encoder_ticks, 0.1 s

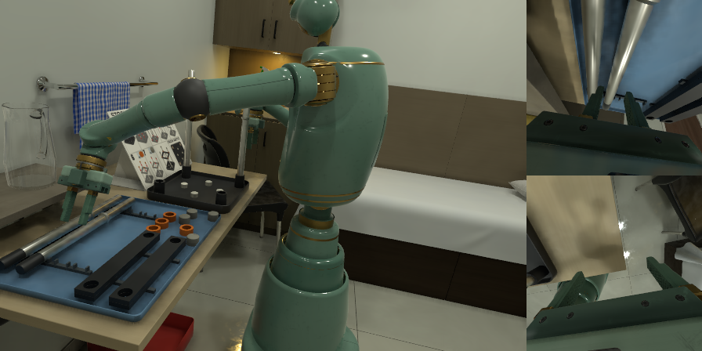R joints 7 45 1 131 159 164 137, 331 -347 899, 0 0 -100, 0 -100 0, 110. L joints 86 38 -112 51 -133 85 -90, 578 486 833, 0 49 -87, -100 -1 0, 37. Torso joints 328. Base. Camera 24 1171 1231, 15 -94 -29, -98 -19 11
2126,2559,2062,3541,3859,3912,3605,110,3025,2479,776,2632,531,3016,1028,37,328,0,0,2048

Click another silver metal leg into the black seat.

2126,2559,2062,3541,3860,3911,3605,110,3020,2476,775,2630,524,3007,1036,37,328,0,0,2048
